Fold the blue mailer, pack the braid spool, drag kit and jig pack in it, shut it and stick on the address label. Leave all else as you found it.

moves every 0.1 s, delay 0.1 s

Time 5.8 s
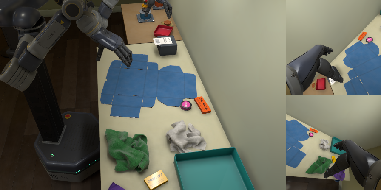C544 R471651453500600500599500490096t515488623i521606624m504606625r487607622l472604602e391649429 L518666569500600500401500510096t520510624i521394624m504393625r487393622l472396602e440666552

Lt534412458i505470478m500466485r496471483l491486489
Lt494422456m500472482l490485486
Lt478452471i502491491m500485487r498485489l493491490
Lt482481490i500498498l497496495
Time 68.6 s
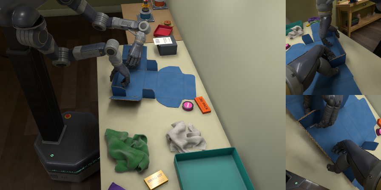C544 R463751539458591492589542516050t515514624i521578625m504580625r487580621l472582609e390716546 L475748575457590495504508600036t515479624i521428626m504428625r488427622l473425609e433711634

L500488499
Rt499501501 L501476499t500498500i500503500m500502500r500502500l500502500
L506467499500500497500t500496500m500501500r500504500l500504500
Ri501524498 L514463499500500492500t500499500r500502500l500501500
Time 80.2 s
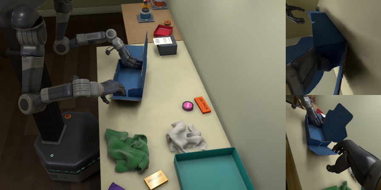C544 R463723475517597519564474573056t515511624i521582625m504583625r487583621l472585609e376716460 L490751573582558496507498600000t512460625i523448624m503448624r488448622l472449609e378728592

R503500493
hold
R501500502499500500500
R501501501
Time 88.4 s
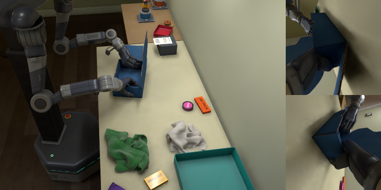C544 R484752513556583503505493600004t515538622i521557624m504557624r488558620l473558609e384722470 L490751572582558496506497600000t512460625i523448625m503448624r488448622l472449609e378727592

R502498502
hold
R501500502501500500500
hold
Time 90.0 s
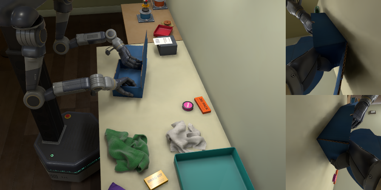C544 R484753514572568486517503599004t512537623i520556624m505557625r488558621l472557609e372725479 L490751573582558496506498600000t512460625i523448625m503448624r488448622l472449609e378727592

R502516501498497496500 L503509501t505474489i498510495m501506497r500503499
R503515501499496497500e499494485 L503507501t502491497i499503498m500502499r500501500l500501500
R503513501499496498500e502493481 L503504500t500501500i500499500m500499500r500499500l500499500
R503512501499497500500e504495485 L503500500499501499500t500502500i500498500m500498500r500498500l500498500
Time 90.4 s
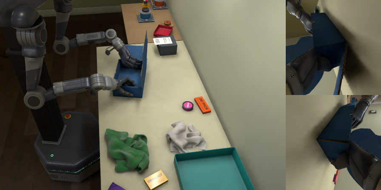C544 R483753514571569486516503599004t512537622i520556624m505557625r488558621l472557609e372725478 L490751573582558496506497600000t512461625i522448624m504448624r488448622l472449609e378727592

R503511501499498500500 L501488500500501507500t500502499i501497500m500496500r500496500l500497500
L497475501502500516500t500503499i501496500m500496500r500495500l500495500
L494470502503500520500t501511500i500488501m500488501r500490500l500484500
L493469502502500520500t502518500i499483501m500485500r500481500l501480500e550495571
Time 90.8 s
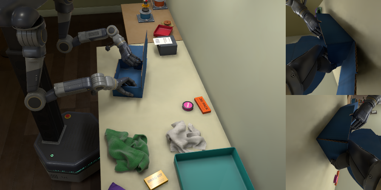C544 R484753514570570486515504599004t512537622i520556624m505557625r488557620l473556609e374725475 L489746573574567497507497600004t512464624i523445624m503444624r488444622l472445609e384730603

L494467504501499521500t503503500i498495501m500496501r500495500l500493500e555488552
L494464511498496522500t502505499i498493500m500493500r500493500l501493499
L494466523496493523500t501510500i499488500m500488500r500489500l500489500
L496478536493490519500t501515500i500485500m501486500r500488500l501488500
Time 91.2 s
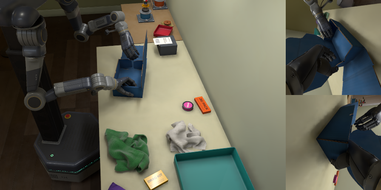C544 R484753514571569487515504599004t512537623i520556624m505557624r488557620l473556609e374724475 L485732576550587499506497600025t514474624i521433626m503433625r488432622l472431609e406726628

L498490546490487514500m501489500r500489500l501492500
L498495550489485512500i500496500l500495500
L498496550489485512500
L499497549489486512500
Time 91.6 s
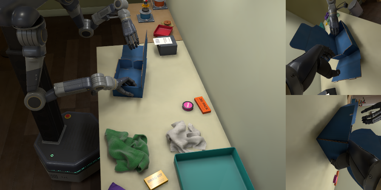C544 R484753514571569486515504599004t512537623i520556624m505557625r488557620l473556609e374724475 L482725594528596494487510599055t515488624i521418626m504418625r488418622l473417610e408723634

L500500549488486511500
L504510546487489509500
L508522538485493507500
L513534523485499502500e497499503
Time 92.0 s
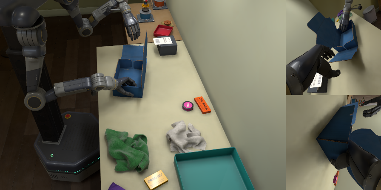C544 R484753514571569486515504599004t512537623i520556624m505557625r488557620l473556609e374724475 L481726614515597479466525591056t515489624i521418626m504418625r488417622l473415610e406723637

L515541509487504498500
L514539501490505496500
L511531499492504496500
L507517499496502498500
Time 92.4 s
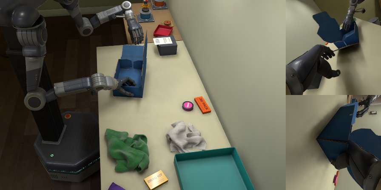C544 R484753514571569487515504599004t512537623i520556624m505557625r488557620l473556609e374724475 L487741620515590459468543584056t515489624i521418626m504418625r488417622l473415610e406722637

hold
hold
L500500500
hold
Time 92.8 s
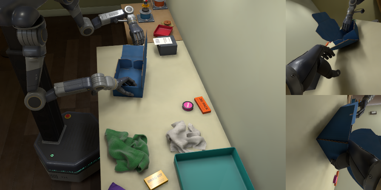C544 R484753514571569487515504599004t512537622i520556624m505557625r488557620l473556609e374724475 L488745620516588456471547583056t515489624i521418626m504418625r488417622l473415610e407722637

L500500492498502499500t500504500i500496500m500497500r500497500l500497500
L501499480494504498500t499500500i500499500m499500500r500500499l500498500
L501497472492504497500t500507500i500492500m500493500r500493500l500496499
L500496469491505496500t500506500m500493500l500496499
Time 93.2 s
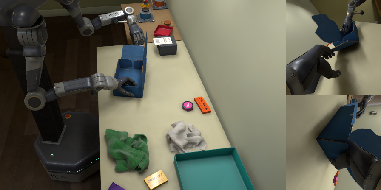C544 R484753514571569487515504599004t512537622i520556624m505557625r488557620l473556609e374724475 L488745616516586452474551582059t515491624i521416626m504416625r488416622l472413610e407722636

L500493469489506495500m500492500r500494500l500495499
L500490470488507494500t500501500i500499500m500497500r500499500l500498499
L500490470489507494500t500504500i500497500m500494500r500496500l500496499
L500491470491507494500t500501500i500499500m500497500r500499500l500498499
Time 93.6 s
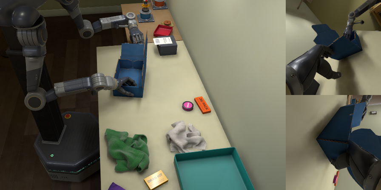C544 R484753514571570487515504599004t512537622i520556624m505557625r488557620l473556609e374724475 L488741602517576438485565575071t515496624i521410626m504409625r488409622l473409609e408724632

L500493469493508494500
L500496468495509494500i500499500m500498500r500500499l499501501e508498499
L500499467498510495500t500495500i500504500m500509500r500504500l499504500
L500501467501509496500m500512500r500505500l499504500
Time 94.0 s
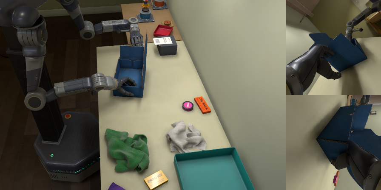C544 R484753514571570487515504599004t512537622i520556624m505557625r488558621l473556609e374724475 L488738588515567428500573568075t515497624i521409626m504406625r488408622l473410609e411724630

L500503467503508496500r500505500l500504500
L499505468505506496500t500496500i500504500r500505500
L499505475505504498500t500496500r500504500
Lt500499500i501500500r500503500
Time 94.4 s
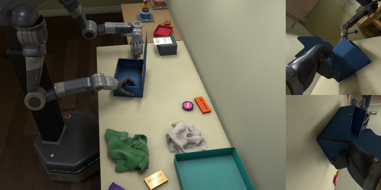C544 R484753514571569487515504599004t512537622i520556624m505557625r488558621l473556609e374724475 L488738575511569428513571570061t515492624i521416626m504417625r488414622l473415609e415723629

Lt500494500i500504500m500502500
Lt501487499i500507499m500504499r500501500
L500501499t501486498i500509499
Lt500503500i500501500m500498500
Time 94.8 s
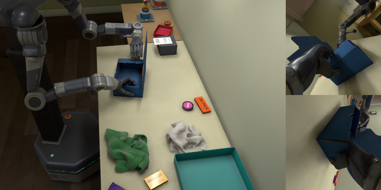C544 R484753514571570487515504599004t512537622i520556624m505557625r488558621l473557609e374724475 L488739572510570430514569571052t515485624i521417625m504419625r488417622l473415609e416723628

L500500499500500499500t499507501
L500500499t499508501
Lt500504500i501498500
Lt500500499
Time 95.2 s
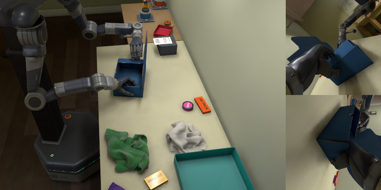C544 R484753514571570487515504599004t512537622i520556624m505557625r488558621l473557609e374724475 L488739572510570429515569571056t515489625i521418625m504418625r488417622l473415609e415723628

L500501499503500500500t500495499i500505500m500505500r500505500l500505500
L498501496513500498500t500495500i500505500
L496502493524499494500t500495500m500505500r500505500l500505500
L497504491531496491500t500495500i500505500m500503500r500503500l500503500
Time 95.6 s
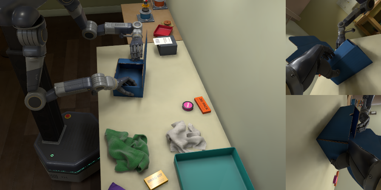C544 R484753514571570487515504599004t512537622i520556624m505557625r488558621l473557609e374724475 L488739572511575435515563576051t515486624i521418625m504421625r488421622l473419609e415723628

L499505491532493489500t500496500i500505500m500504500r500504500l500503500e494502502
L500508493527492488500t500501500i501500500m500500501r500504500l500503500
L501511495522492487500t500494500i500503500m500501500r500504500l500503500
L502512497518493487500
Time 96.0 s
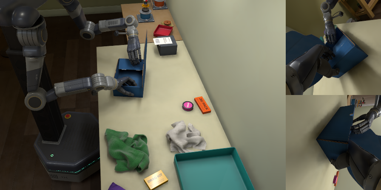C544 R484753514571570487515504599004t511537622i520556624m505557625r488558621l472557609e374724475 L487742570528593475514522597044t515483624i521423625m504425625r488425622l473423609e412724628

L502513499514494487500r500501500
L501514501507497488500t500494499i500505499m500503499r500503500l500503500
L501515503503499488500t501494499i500505500l500504500
L501520504503498488500t501494499m500503500r500503500
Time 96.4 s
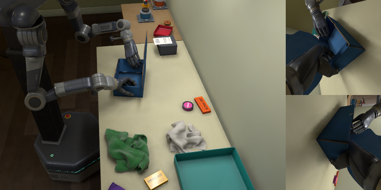C544 R484753514571570487515504599004t511537622i520556624m505557625r488558621l472557609e374724475 L488747570546589496507501600039t515479624i521425625m504426625r488428622l473425609e404727623

L501523505504497488500i500503500r500502500l500502500
L500517505503497489500t500495499i500505499m500503500r500502500l500502500
L499508504502498490500t500494499i500505499m500503500r500502500l500503500
L499504502501499494500t500494499i500505499r500502500
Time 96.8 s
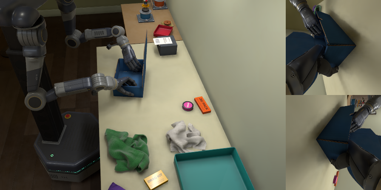C544 R484753514571570487515504599004t511537622i520556624m505557625r488558621l472557609e374724475 L489754572561579501503496600030t515474623i521428625m504429625r488431622l473429609e390730613

L501503502501500498500t501494499i500507499m500504499r500502500
Lt501494499i500509499l500501500
Lt501494499i500510499m500505499r500501500
L501502502500500501500t501493499
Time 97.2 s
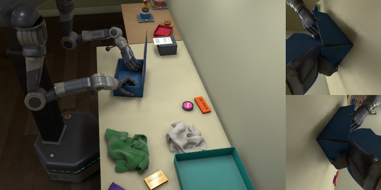C544 R484753514571570487515504599004t511537622i520556624m505557625r488558621l472557609e374724475 L489754572566575502503495600026t515470623i520427625m504430625r488434622l473431609e387730609

L502500504495504507500t501492498i500511498m500505499
L503497507491507512500t501490497
L503495506490508512500t501488496i500512497m500506498r500503500l500503500
L502495505491507508500t501488497i500514497m501508498
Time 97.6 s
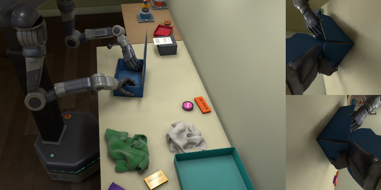C544 R484753515571570487515503599004t511537622i520556624m505557625r488558621l472557609e374724475 L489753573558581492509503600023t516468623i521429625m504431625r488434622l473432609e393730615

L501495504494504504500r500503499
L501496503497502502500t501487496i500514496m501508497r500504499
Lt500485496i500516496m500510497l500501500
Lt501484495r500504499
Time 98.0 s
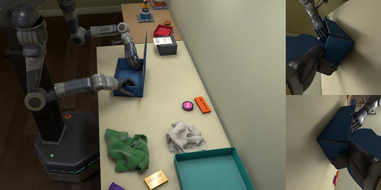C544 R484753514571570488514503599004t511537622i520556624m505557625r488558621l472557609e374724475 L489752573551584481516512598021t516467623i521430625m504432626r488435622l473435609e398729620

Lt501483495i499515496r500504499l500502500
Lt501482494i499515496m500509497r500504499l499502500
Lt500486495i499512497l499502500
Lt501484494i500512496m500508497r501504499
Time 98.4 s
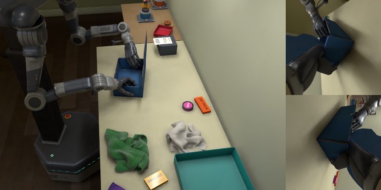C544 R484753514571570488514503599004t512537622i520556624m505557625r488558621l473557609e374724475 L489752574551584481516513598013t516464622i521435625m504436625r487437621l473436609e398729621

Lt501481492i500513496r501504499l500501500
L500500499502498499500t501479491i500513495m501508496
L499504497510493495500t501478491i499514496m501509497r500504499l500502500
L498507496515489491500
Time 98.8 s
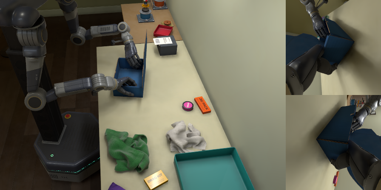C544 R484753514571570488514503599004t512537622i520556624m505557625r488558621l473557609e374724475 L489752574552584483514511598010t516463622i521438624m504438624r488439621l472438609e398729620

L498508496510492487500t501478491i499513496m500508497l500502500
L498506497502498488500t501478491m500507498r500503499l500503500
L500500499496503500500t502477490
L501496500492507511500m500507498
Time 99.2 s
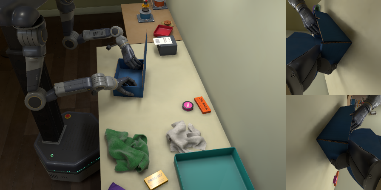C544 R484753514571569487515504599004t511537622i520556624m505557625r488558621l472557609e374724475 L489754574565576500504497600004t515462622i520443624m504442624r488441621l472440609e387730610

L502495500490508512500e528496532
L501495500490507508500t503476490i500510497m500507497l501502499
L500496500493505504500
L500497499t503476489l500503499
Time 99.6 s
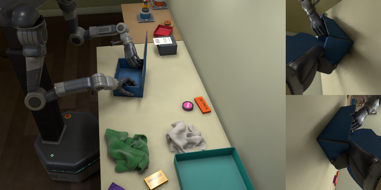C544 R484753514571569487515504599004t512537622i520556624m505557625r488558621l473557609e374724475 L489752574553584485513509599004t515462623i520443624m504442625r488442620l473441609e397729621

Ll500502500
hold
Ll500503499
hold
L500500498500499499500
L499504497504496496500
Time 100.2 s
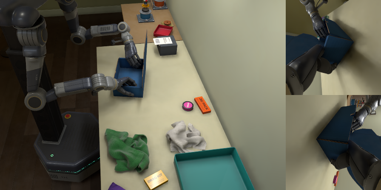C544 R484753514571569487514503599004t512537622i520556624m505557625r488558621l473556609e374724475 L489752574551584482515512598004t515462623i521443625m504442625r488441620l473440609e398728622

L498507496509493491500
L498508496509491487500
L498508496507492485500
L498510497505496485500
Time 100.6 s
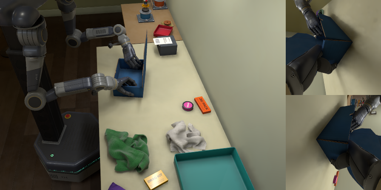C544 R484753514571569487515504599004t511537622i520556624m505557625r488558621l473557609e374724475 L489753574562578495508501600004t515462623i521443624m504442625r488441620l472442609e390730613

L499513499502499487500
L500514500501500489500t503475488i499511495r500501500
L500515500500501490500
hold
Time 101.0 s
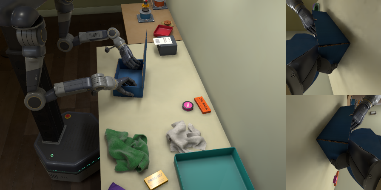C544 R484753514571569487515503599004t511537622i520556624m505557625r488558621l473557609e374724475 L489753574571570502502495600004t516462623i521443624m504443625r488442620l473443608e382729602

Lr500501500
Lr500501500
Lt500474488i499514495m500507497
R502510499499499500500t505518493i500492497m500495498
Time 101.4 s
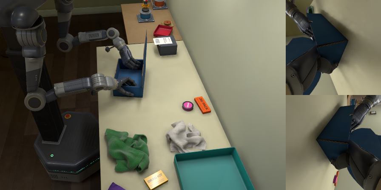C544 R484753514571569487515503599004t511537622i520556624m505557625r488558621l472557609e374724475 L489753574575566505506486599004t519462623i521442624m504443624r488443620l473443608e382729602

R504509499500497502500t501505498i500498499m500499499r500499500l500499500 L500515499488496500500
R505506500500496504500t500499500i500501500m500501500r500501500l500501500 L501512499488496503500t500481492i500510496m501505498r500501500
R505504500499497503500t500498500i500502500m500503500r500503500l500503500 L502507499488497505500t500495498i500503499m500501499r500501500
R505501499500499502500t501498500i500504500m500504500r500505500l500505500 L502502499491498505500t502501500i500499500m500499500r500499500l500499500
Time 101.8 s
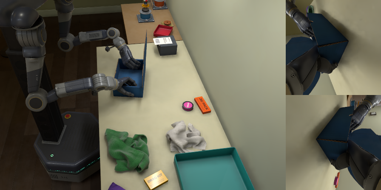C544 R484753515569572489512504599007t510535623i520556624m504557624r488558621l472557609e377724474 L489753574572570505505488599004t517462623i521443625m503443624r488444620l473443608e384730605

R503498499500499503500t501497500i500505500m500506500r500505500l500506500 L502499499497502502500t504501500i500497500m500498500r500498500l500497500
R500493499500499504500t503486501i500515501m500513501r500510501l500515500 L500494500499502502500t503502499i500495500m500496500r500496500l500496500
R497481500501500507500t503486502m500513501r500511501l500514501 L497482500500501505500t501504499i500495500m500495500r500495500l500494500
R494469500501500511500t503490501i501510501r500510501l500511500 L494468500500500509500t498514501i500486501m500487501r500487501l499486501
